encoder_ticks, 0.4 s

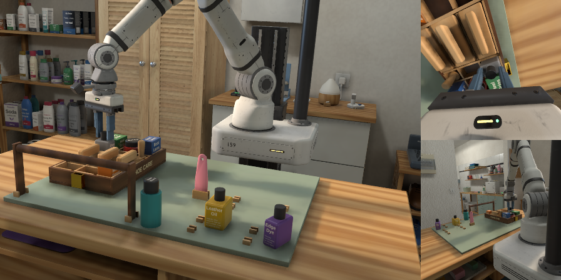R joints 39 33 101 0 46 -23, 479 -342 103, 0 0 -100, -28 -96 0, 35. Torso joints 527. Base. Camera 1525 320 440, -92 -30 -27, -32 95 5
2494,2418,3198,2046,2577,1787,35,527,0,0,2048

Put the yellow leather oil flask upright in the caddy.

2480,2388,3188,2045,2618,1786,35,527,0,0,2048
